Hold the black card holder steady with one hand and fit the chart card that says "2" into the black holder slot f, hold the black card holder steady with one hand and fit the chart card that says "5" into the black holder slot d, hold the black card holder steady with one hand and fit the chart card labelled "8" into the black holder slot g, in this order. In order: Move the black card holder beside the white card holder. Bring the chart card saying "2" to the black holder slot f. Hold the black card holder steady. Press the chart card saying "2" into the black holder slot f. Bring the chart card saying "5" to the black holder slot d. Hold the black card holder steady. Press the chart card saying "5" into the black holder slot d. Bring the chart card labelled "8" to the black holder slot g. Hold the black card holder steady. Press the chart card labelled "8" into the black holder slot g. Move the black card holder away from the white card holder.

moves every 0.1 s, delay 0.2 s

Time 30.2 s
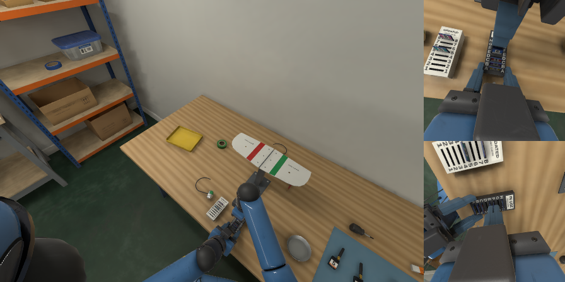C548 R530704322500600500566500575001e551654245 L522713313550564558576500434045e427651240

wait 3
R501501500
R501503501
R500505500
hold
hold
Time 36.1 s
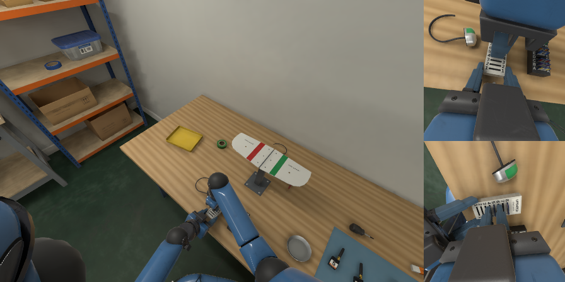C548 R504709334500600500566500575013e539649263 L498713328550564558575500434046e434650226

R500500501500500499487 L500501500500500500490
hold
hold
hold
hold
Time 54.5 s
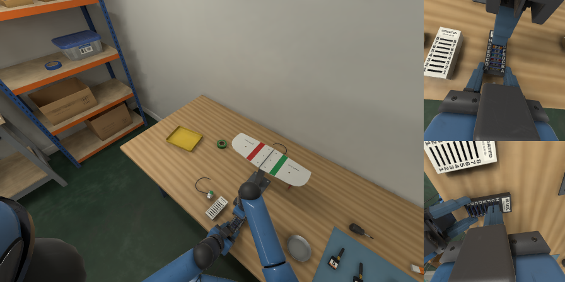C548 R531707324499600499567501574008e550654246 L521713313552564556573500432045e427651238

hold
R500500500
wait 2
R500496500
R500493501
R501492502
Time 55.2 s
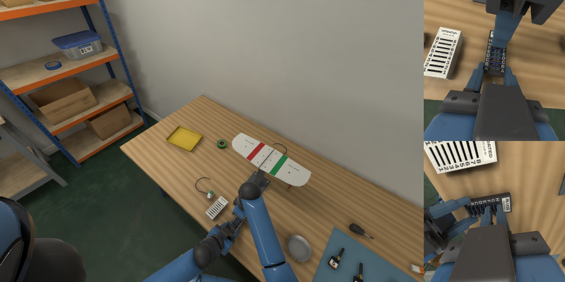C548 R531706324499600499567501574013e550654246 L521713313552564556573500432045e427651238

R502494503
R503497504
R504500505
R503504503
R502507501
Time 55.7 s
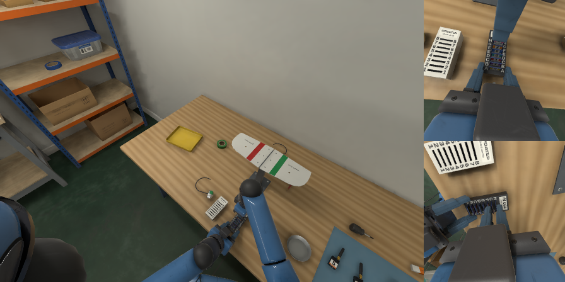C548 R532704325499600499567501574013e550653248 L521713313552564556573500432045e427651238

R501509500
R500508500
R500506499
R500504499
hold
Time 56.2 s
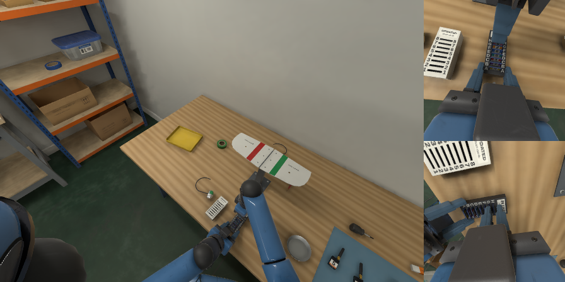C548 R533707326499600500567501574013e550653248 L521713313552564556573500432045e427651238

hold
R501498499 L500500500500500500518
R501492499
R500483500
R499479500501502500540
R497486499505509500540
R495495496510516500540
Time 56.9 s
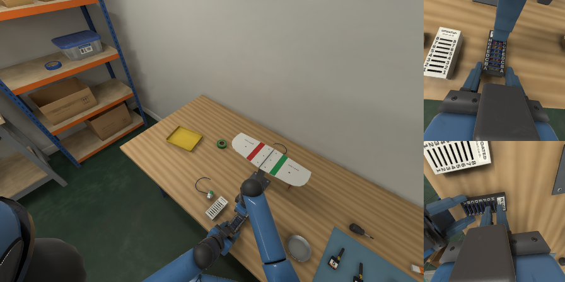C548 R533702326499600500567501574013e550653248 L521713313552565556573500432064e427651238

R493498495513522500540 L499498498
R492498494516526501540 L498497497
R491498493517527501540 L496495495
R492497493516528501528 L494491493
R493497494516528501500 L489482488
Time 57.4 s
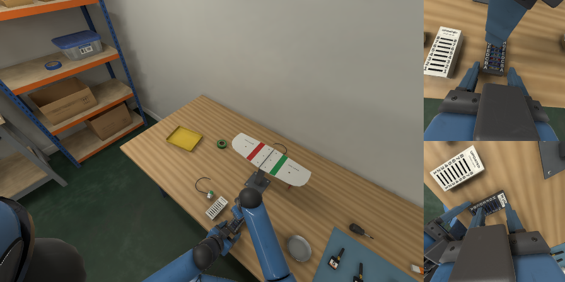C548 R529700323503598522590488542061e553655234 L520712312552565556573500432063e425651237

R493497494517528501500 L484476485
R493497493517528501500 L484481492
R493496492517528501500 L487489502
R494497491516528501500 L486493507
R493498491517528501500 L487491511
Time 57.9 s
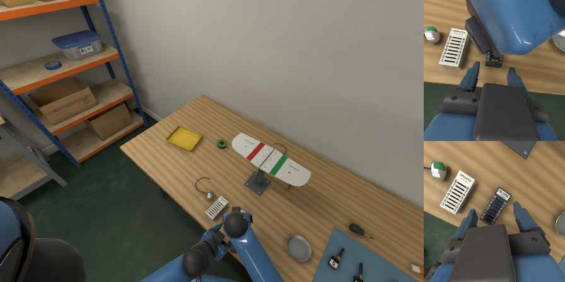C548 R526698320520587546598484486082e559654227 L514703307552565555573500432063e417647231

R493499490518530499500 L489489515
R493499490519532498500 L490487516498497501500
R493498496515527497500 L486493513
R495500500509519497500 L484494514
R498501501505514496500 L482496514
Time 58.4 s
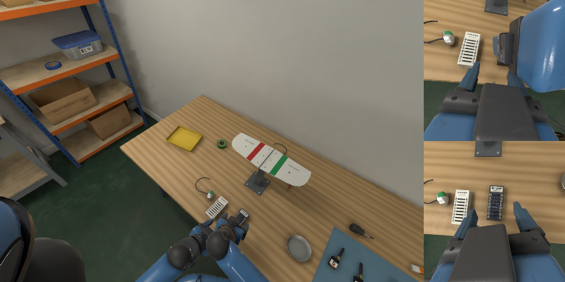C548 R523696314538575555583499444082e560654229 L504701311556562555571498430063e421645220

R500501502 L479499513
L478500512
L479499511
L480499511
L482500510
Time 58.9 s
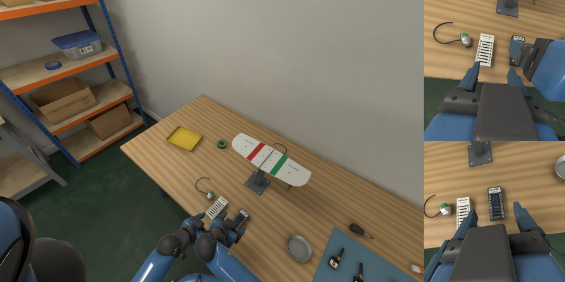C548 R522696314547570553575500434082e556655232 L494699317553564555572499431063e431645214

L487501507
L493501504
L497500502
hold
hold
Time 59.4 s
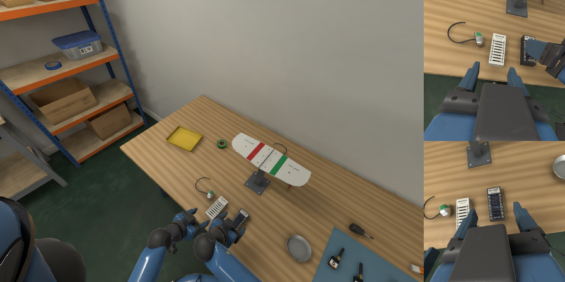C548 R522696314548570553574500433082e556655232 L487699321553564556573500432063e437645213

hold
R503508503
R507518507500501500500
R510526511501502500500
R511530513
R511526512
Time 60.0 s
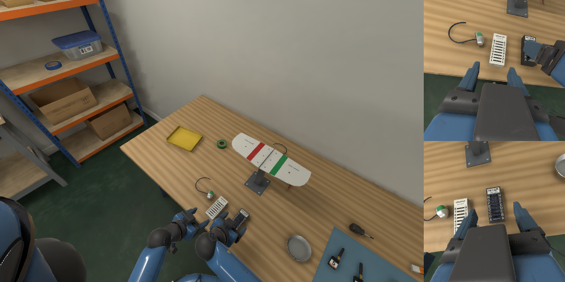C548 R524701316549570553573500432082e555655233 L487699322552564556573500432063e437645213

R510518511500500500460
R507510508500500500460
R504505505500500500460
R502502502
R501501500500500500460
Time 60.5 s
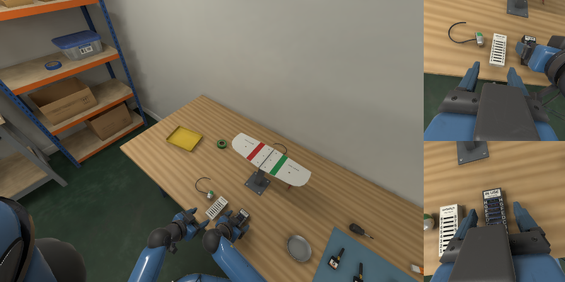C548 R529712322549569552573500431082e553655234 L487699321552564556573500432063e437645213

R500500500500500500460
R500500500500500500460
R500500500500500500490
R500500500500500500490
R500500500500500500490
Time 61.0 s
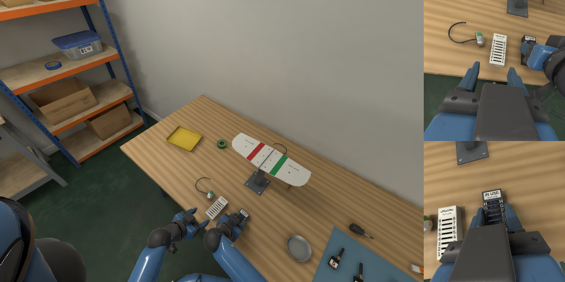C548 R530712323550569552573500431045e553655234 L487699322552564556573500432063e437645213

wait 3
R500495500
R500489499
R500480500
R502475500
R514481503
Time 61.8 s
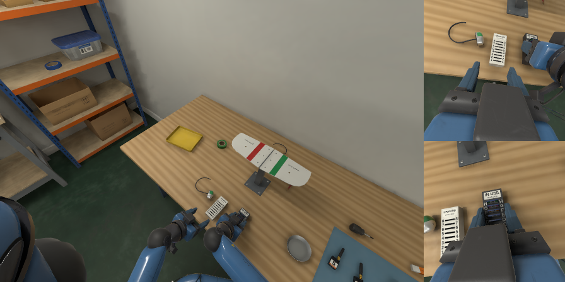C548 R530708322549570552573500431045e554655233 L487699321552564556573500432063e437645213

R529490505
R541494505
R547494504501499500500
R549493502
R549493500
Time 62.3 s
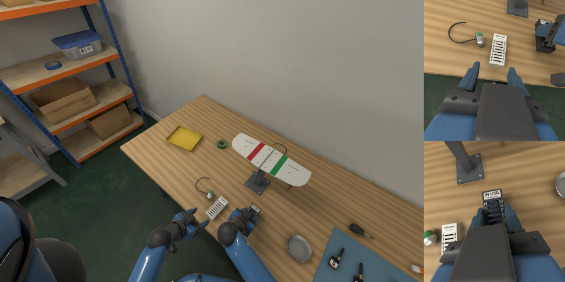C548 R546701324549570552573500432045e559654225 L487699321552564556573500432063e437645213

R549493500
R549494500 L499500500
R549495501
R550495503
R550496506
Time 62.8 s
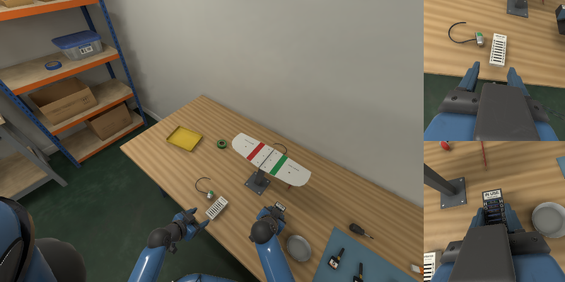C548 R573698325548570553573501432045e556653215 L487699322552564556573500432063e438645213

R549496508500499499500
R548497511
R548499514
R547500518
R545501521
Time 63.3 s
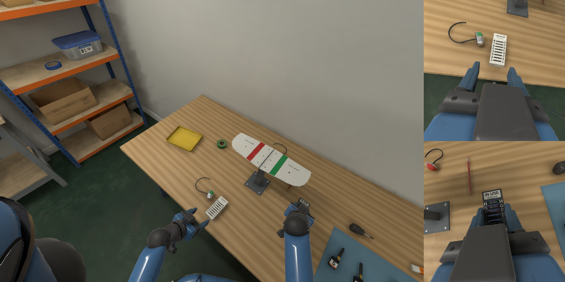C548 R600697330548569553574500433045e550654222 L487699322552564556573500432063e438645213

R543502525500500500500
R542502528
R539503531500499500500
R536505534
R533506537
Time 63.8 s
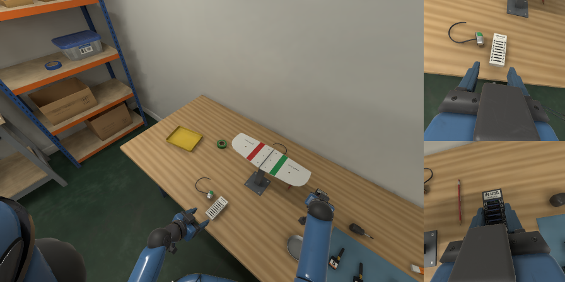C548 R624699344548569554575500433045e558654242 L487699321552564556573500432063e437645213

R531506539
R528506541
R525506541500499500500
R520506536
R514506528
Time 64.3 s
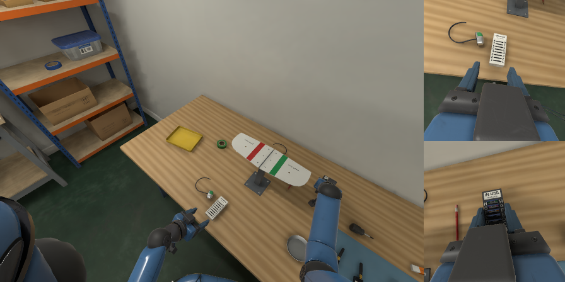C548 R641703365548569554575500434045e572647266 L487699321552564556573500432063e437645213

R507513516
R501519505
R498518500
R498512500501500500519
R499507500
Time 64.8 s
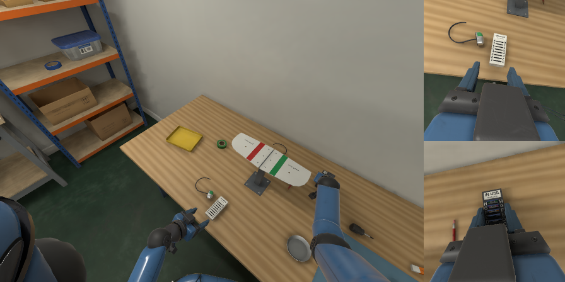C548 R645711372548569554575500434045e579640277 L487699321552564556573500432063e437645213

hold
hold
hold
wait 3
R497495496
R493488492
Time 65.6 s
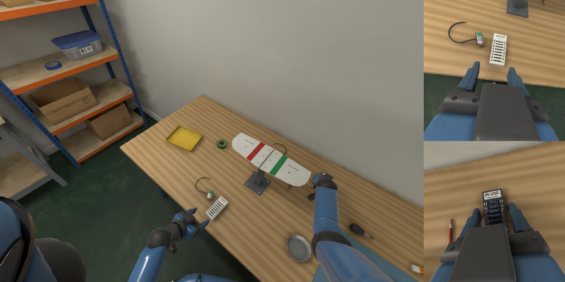C548 R644712372548569555575500434064e579639278 L487699322552564556573500432063e437645213

R488480487
R485472483
R483471481
R484473482
R487478485
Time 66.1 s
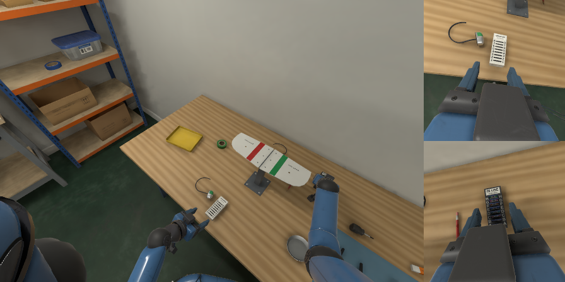C548 R639702366548569555575500434064e571648264 L487699322552564556573500432063e437645213

R490483488
R494491493
R498497498
hold
hold
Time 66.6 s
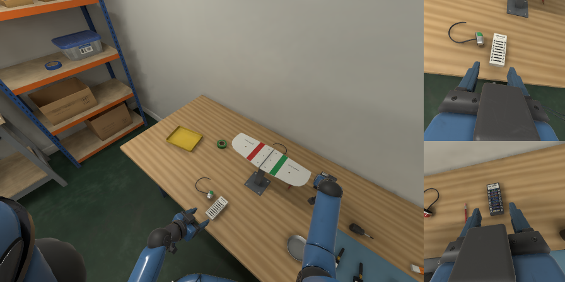C548 R633693359547569555575500434064e567651257 L487699322552564556573500432063e438645213

hold
hold
hold
hold
hold
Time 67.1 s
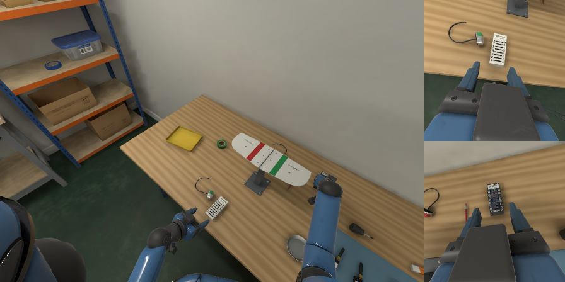C548 R633693360548569555575500434064e567650258 L487699322552564556573500432063e437645213

hold
hold
hold
hold
hold
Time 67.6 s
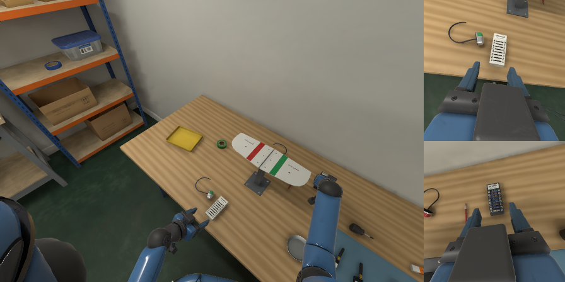C548 R633693360548569555575500434064e567650258 L487699322552564556573500432063e437645213

done
